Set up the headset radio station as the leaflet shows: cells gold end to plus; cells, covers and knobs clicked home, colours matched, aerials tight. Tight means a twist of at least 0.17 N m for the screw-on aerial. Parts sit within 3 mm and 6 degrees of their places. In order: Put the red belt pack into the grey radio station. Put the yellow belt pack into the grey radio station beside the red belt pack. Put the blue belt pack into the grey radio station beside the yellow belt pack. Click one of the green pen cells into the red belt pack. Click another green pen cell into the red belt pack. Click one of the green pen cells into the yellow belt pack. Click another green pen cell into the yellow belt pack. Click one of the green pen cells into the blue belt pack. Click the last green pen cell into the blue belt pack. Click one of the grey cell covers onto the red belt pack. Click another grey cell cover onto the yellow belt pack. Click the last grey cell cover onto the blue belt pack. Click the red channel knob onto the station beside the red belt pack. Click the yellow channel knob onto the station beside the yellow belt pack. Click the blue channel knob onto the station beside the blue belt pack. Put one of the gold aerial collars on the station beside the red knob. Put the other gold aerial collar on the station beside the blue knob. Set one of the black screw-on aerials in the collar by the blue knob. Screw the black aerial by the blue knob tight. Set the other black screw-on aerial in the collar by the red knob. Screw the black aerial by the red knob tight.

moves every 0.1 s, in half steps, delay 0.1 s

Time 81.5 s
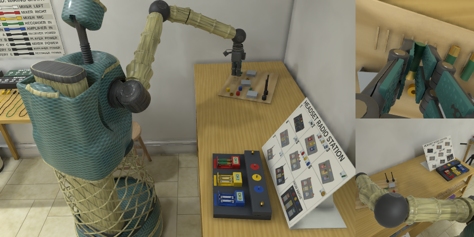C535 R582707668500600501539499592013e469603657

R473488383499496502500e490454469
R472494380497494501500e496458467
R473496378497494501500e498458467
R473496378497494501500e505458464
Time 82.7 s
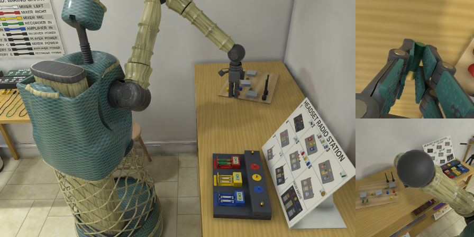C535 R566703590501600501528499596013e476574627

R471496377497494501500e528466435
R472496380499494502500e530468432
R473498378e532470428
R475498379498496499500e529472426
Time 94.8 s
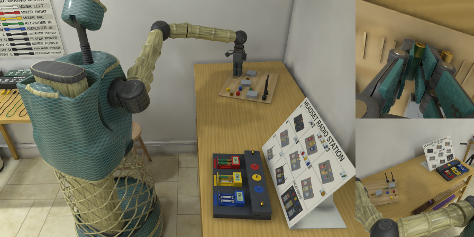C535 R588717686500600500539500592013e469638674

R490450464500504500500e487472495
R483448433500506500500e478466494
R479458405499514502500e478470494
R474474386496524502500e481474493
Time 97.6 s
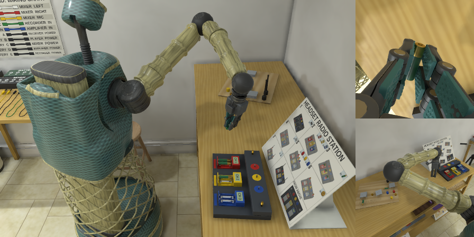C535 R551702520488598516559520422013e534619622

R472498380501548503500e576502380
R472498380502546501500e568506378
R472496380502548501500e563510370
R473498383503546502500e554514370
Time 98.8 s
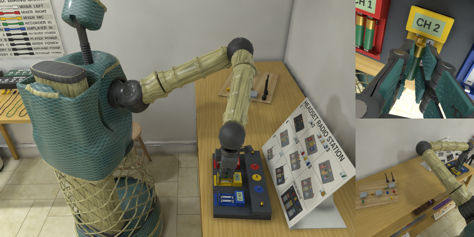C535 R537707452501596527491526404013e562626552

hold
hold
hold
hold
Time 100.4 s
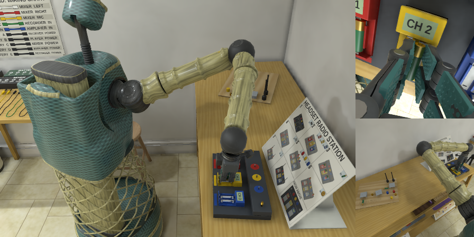C535 R538709452500596526490526404013e562627553

hold
hold
hold
hold
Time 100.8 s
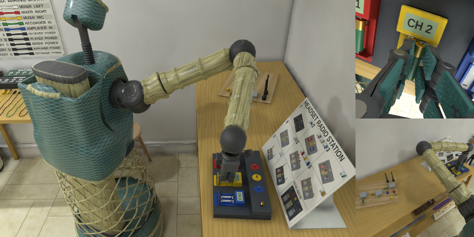C535 R537708452500597526491526404013e562626553

hold
hold
hold
hold
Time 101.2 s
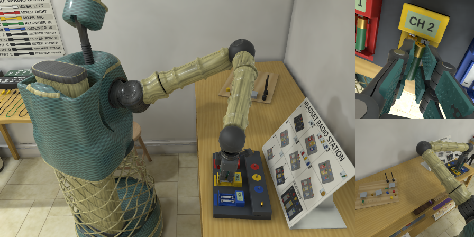C535 R537708452500597526491526404013e562627553

hold
hold
hold
hold
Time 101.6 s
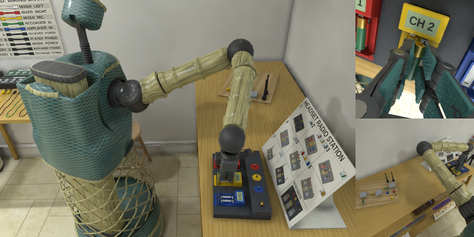C535 R537708452500597526491526404013e562627552

hold
hold
hold
hold
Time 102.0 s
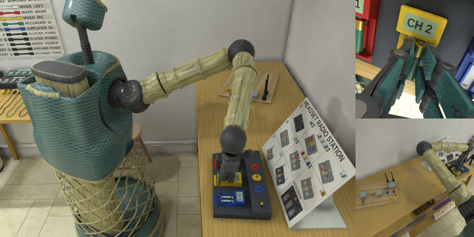C535 R538708452500597526491526404013e562627553

hold
R497498501
hold
hold
hold
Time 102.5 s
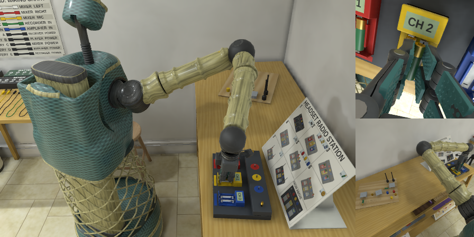C535 R537708452500597526491526404013e562627553

hold
hold
hold
hold
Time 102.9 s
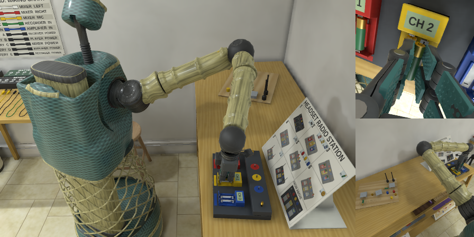C535 R537708452500597526491526404013e562627552

hold
hold
hold
hold
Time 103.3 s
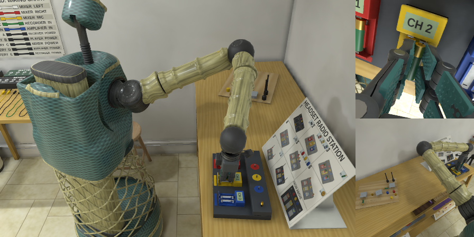C535 R537708452500597526491526404013e562627552

hold
hold
hold
R495502501
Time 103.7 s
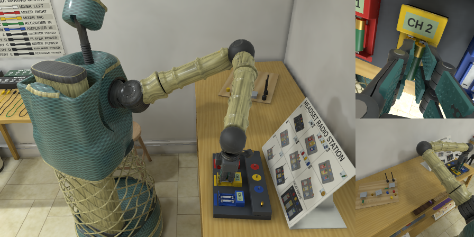C535 R537708452500597526491526404013e562627552

R495508501
R496514502
R497516501
R498510499
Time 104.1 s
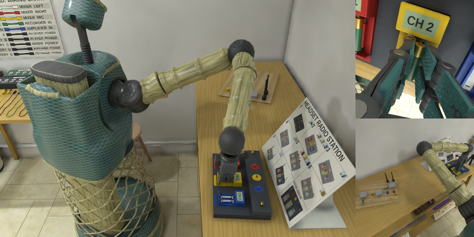C535 R537710452500596526491526404013e562627552

hold
hold
hold
R499506497499498497500
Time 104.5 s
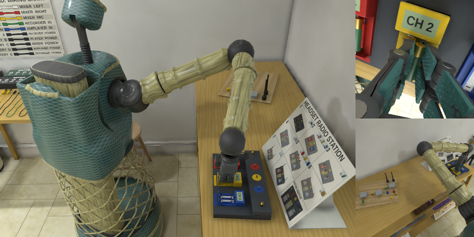C535 R537711452499596527490526404013e562627552

hold
hold
hold
R501504498498500496500
R501502498
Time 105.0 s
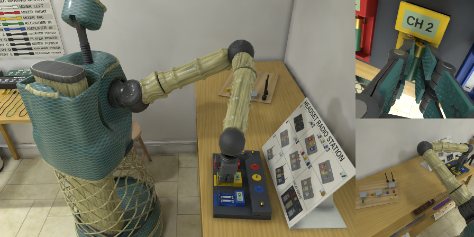C535 R537711452500596527491527404013e562627551

R500504500498500496500
hold
R500502500
R499500502
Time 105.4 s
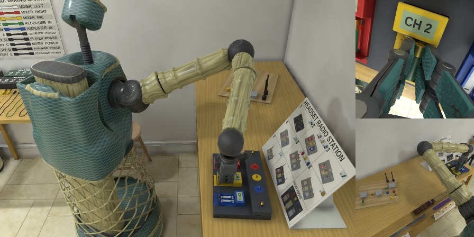C535 R537712452502597526491526404013e562627551

hold
hold
hold
hold
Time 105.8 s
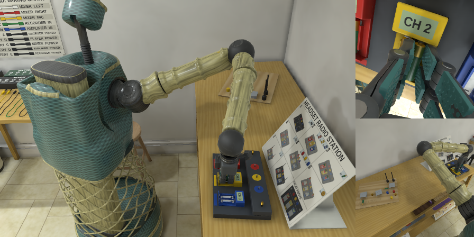C535 R537712452502597526491526404013e562627552

R498500499
R499500497
R501500498
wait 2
R497502501
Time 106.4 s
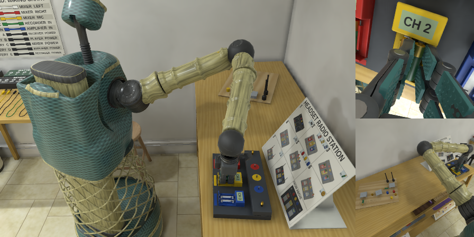C535 R537712452502597526491526404013e562627551

R497502501501502498510
R497500501501502498506
R497500501
hold
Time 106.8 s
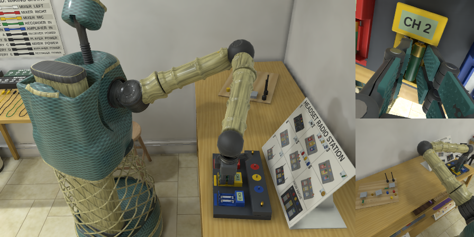C535 R537712452503596526491526404019e562627551

R497498501
R498488496
R499478495497500501500
R498482499490500501500e502506524
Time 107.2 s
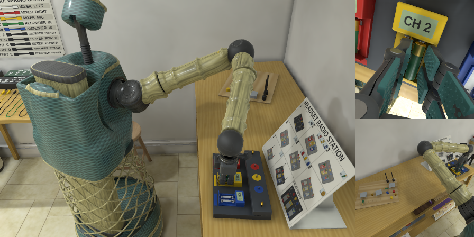C535 R537710451503597526491526404020e562626551

R497490505481500501500
R498496508477500503500
R498496508476500502500
R496496507476500502500
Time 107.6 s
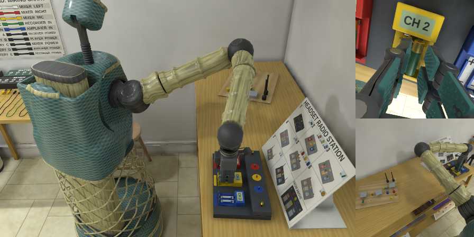C535 R537709452501599513490513401020e562628562

R498496508477500503500
hold
hold
R499502497500500500500
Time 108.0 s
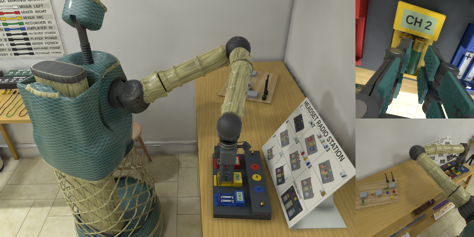C535 R537708453500600500490500400020e562630569

R501502498500500500481
hold
hold
hold
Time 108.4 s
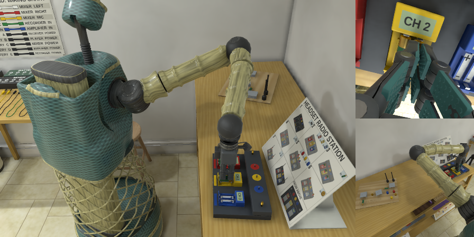C535 R537708453500600500490500400000e562630569

R497500501
R499508502
R500516500
R500518500
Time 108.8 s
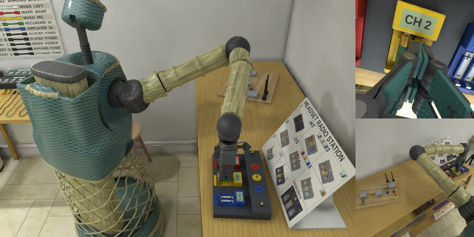C535 R537710453500600500490500400000e562630568

R499512502
R499510502
hold
R498506499
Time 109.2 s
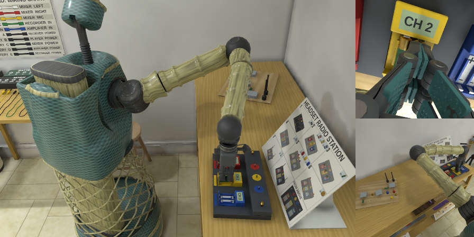C535 R537711453500600500490500400000e562630568

hold
R498504499
R500490500
R500476504e500502512
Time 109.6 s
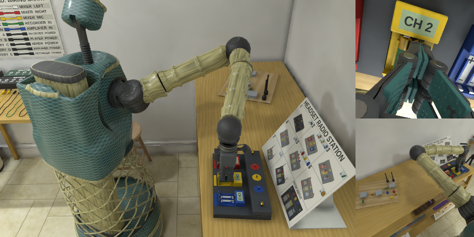C535 R537711453500600501490501400000e562630568

R502460520500498500500
R507454541500494500500
R513460570500484500500
R518472593500472500524e469482602
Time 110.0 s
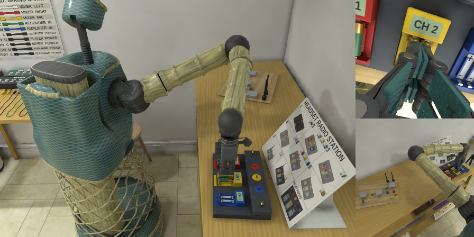C535 R539704459500600500494500400000e559627579

R521482611500450500500e457478618
R524492618500430500500e446470619
R524496618500418500500e434462614
R527502617502410501500e426460608
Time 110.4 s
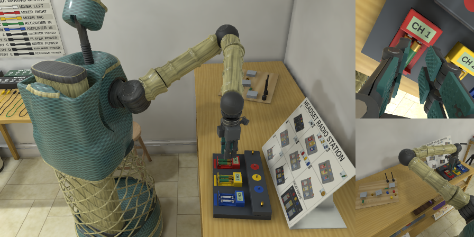C535 R543700483500600499535499406024e547621605

R531504615502406501500e420460599
R530502616502404501500e413460595
R524498615500408500500e409460586
R524498615501408498500e406460580
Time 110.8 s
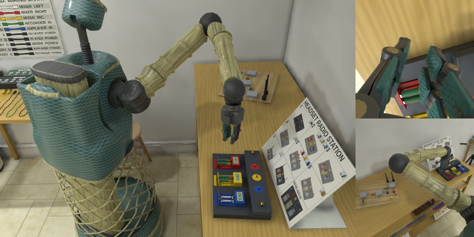C535 R550701508500600499587500451024e528613626

R526500614503406499500e405464572
R528502615502406501500e404464562
R525500616502406501500e405466554
R525498616503408499500e408468544
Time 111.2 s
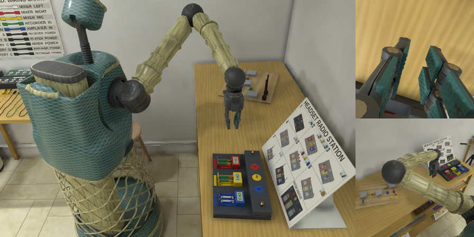C535 R555702533500600499598500520024e507606640

R526500614503408499500e410466536
R527500613500408500500e417470528
R526500614500406500500e423472522
R525502616503406499500e429474515
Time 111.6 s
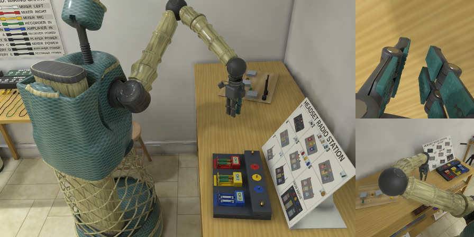C535 R561702559500600499562501579024e488600647

R526500614503408499500e438474508
R526500614502408501500e444476505
R528500615502406501500e454476499
R528502615503406499500e461478496
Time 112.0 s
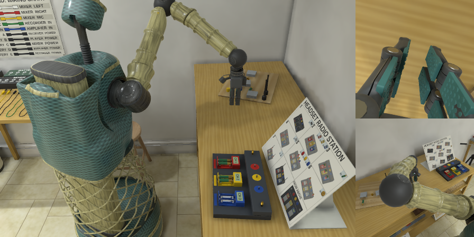C535 R566702584499600499496501600024e476596649

R528500615503406499500e469478494
R526500614503406499500e477480491
R528502615503408499500e486480488
R528502615502408501500e494482487
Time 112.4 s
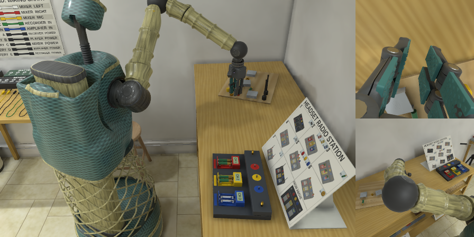C535 R572703609500600500432500573024e470592648

R528502615500406500500e501486487
R528502615503406499500e508486486
R528500615503408499500e516490484
R529502614503408499500e523492483
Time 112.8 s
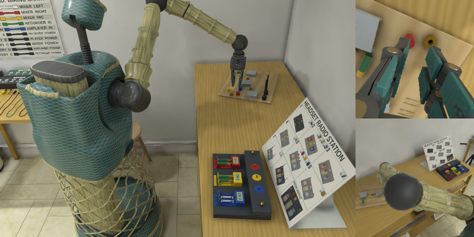C535 R578703635500600499401500511024e471590646

R528502615502406501500e531496486
R528502615502408501500e537500487
R528502615503408499500e541506489
R529504614503412499500e545514494
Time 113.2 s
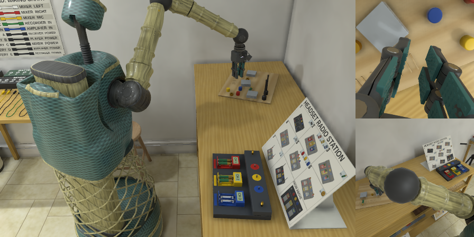C535 R583703660500600499417499444024e478591644

R529506614502428501500e546524501
R528510608502446501500e543534509
R523516592503466499500e537540516
R520520574503480499500e529540517
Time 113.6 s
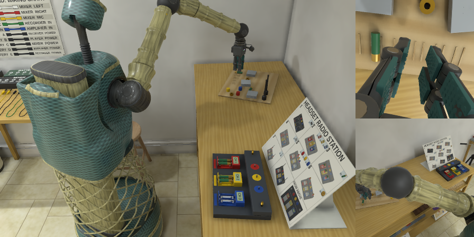C535 R589705685500600499454499411024e487598646

R515524550
R511526529
R505518512
R501506503
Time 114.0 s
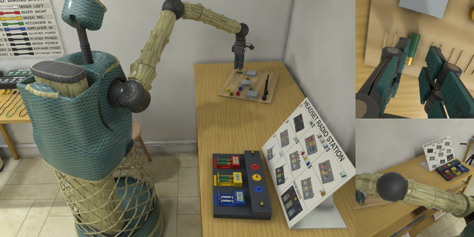C535 R591710695500600500460499409024e490604649

hold
hold
R501500498500500500500
hold
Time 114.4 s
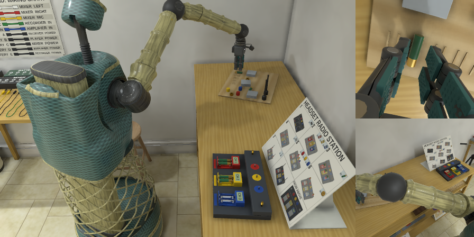C535 R591710695500600500459500409024e491604649

R501500498
R501500498
R501500498
hold
hold
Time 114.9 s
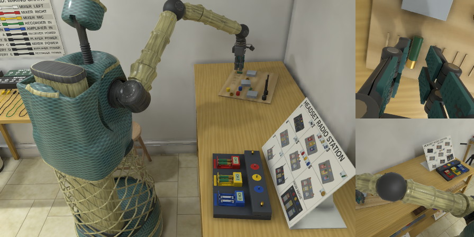C535 R592710694500600500459500409024e491604649

R500518500500498500500
R501536498
R503536499500498500500
R502520501
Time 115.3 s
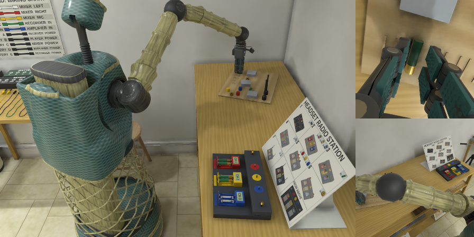C535 R592716694500600500460500408024e493606649

Re497506505
hold
R498500499
R501500498500500500484
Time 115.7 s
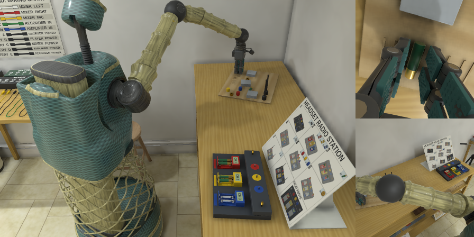C535 R592717694500600500461500408024e492607650

hold
hold
R497500501
hold
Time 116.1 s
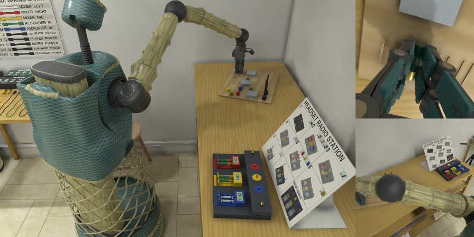C535 R592717694500600500461500408013e492607650

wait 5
R499500502
hold
hold
hold
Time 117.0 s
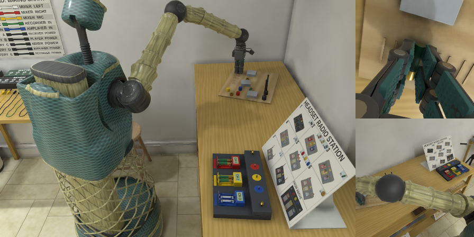C535 R592717694500600500461500408013e492607650

R498486499
R498468499
R492444493
R484430484500504500500e471460486
R464432466500524500500e445454491
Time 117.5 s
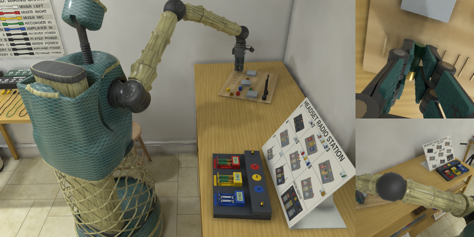C535 R591709693500600500460500408013e489601647

R445444447500546500500e426452497
R434460434498560499500e415456499
R430474430497566501500e415466504
R431484428499568502500e419474504
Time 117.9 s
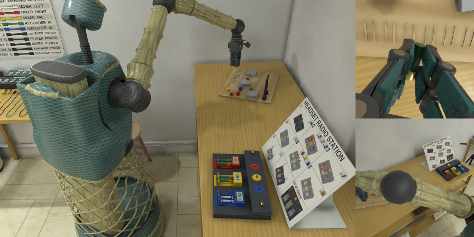C535 R579698681501600501431501428013e471591647

R435488433499564502500e438462483
R448488447499546502500e467454465
R462492462499526502500e484458463
R481498480499512502500e494478478
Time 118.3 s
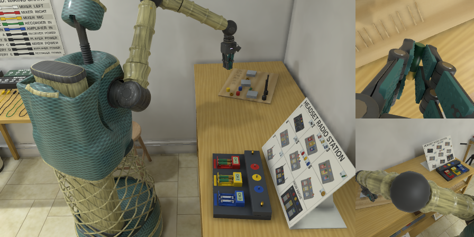C535 R567695668501600501408501460013e462582641

Re500494493
R497500501
hold
hold
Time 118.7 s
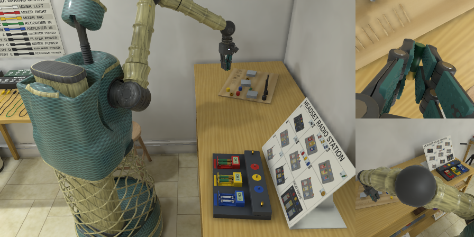C535 R565695667500600500407500463013e462581640

R500498500
B500500496
B500500486
B500500472
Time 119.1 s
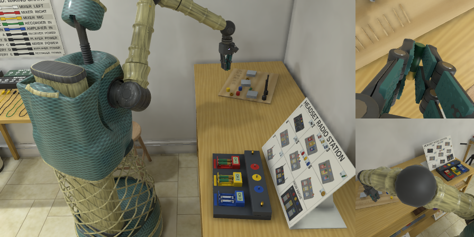C535 R566695665500600500407500464013e463582639

R502500497 B500500457
R503500495 B500500445
B500500436
R499498497 B500500430
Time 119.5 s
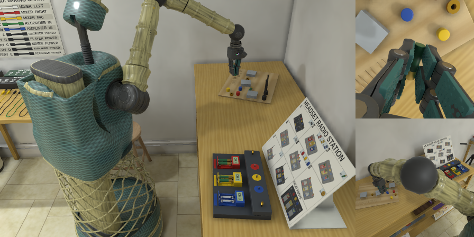C535 R579695639500600500403500477013e474581625

B500500427
B500500429
B500500433
B500500441
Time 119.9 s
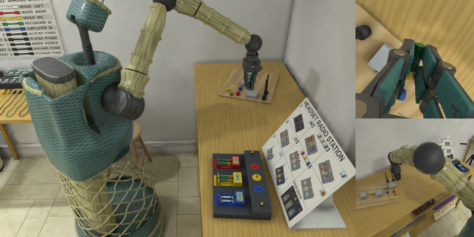C535 R591695595500600501400500498013e485581604

B500500451
B500500464
R500500504 B500500480
hold
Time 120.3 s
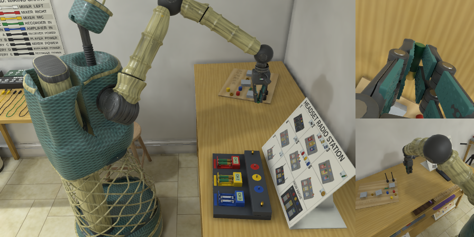C535 R593695567500600501401500511013e489581592

R499500506
hold
hold
R500498500
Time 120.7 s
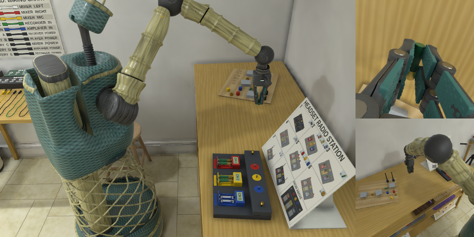C535 R593695567500600500401500512013e489581593

hold
hold
hold
hold
